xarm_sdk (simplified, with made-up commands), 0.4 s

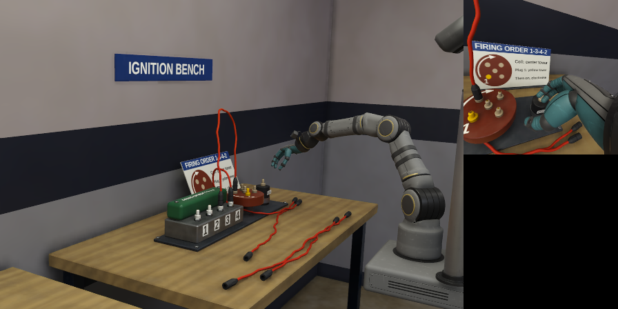R 635 -192 186, 36 41 -84, 78 -63 3, 42, tips 13 12 104, 18 67 105, 3 66 105. Base. Camera -188 1631 556, 48 -86 -16, -87 -50 3
arm.set_servo_cartesian([634.5, -192.0, 186.3, 178.2, -32.8, 52.2])
arm.set_gripper_position(443)
arm.move_thumb(12.8, 12.1, 104.4)
arm.move_index(17.7, 67.0, 105.1)
arm.move_middle(2.8, 66.4, 105.2)
base.move(0.0, 0.0, 0.0)

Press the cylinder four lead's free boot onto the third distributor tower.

arm.set_servo_cartesian([618.8, -242.2, 160.6, 178.1, -18.1, 65.2])
arm.move_thumb(12.9, 12.3, 104.6)
arm.move_index(17.6, 67.1, 105.2)
arm.move_middle(2.9, 66.4, 105.2)
base.move(0.0, 0.1, 0.0)
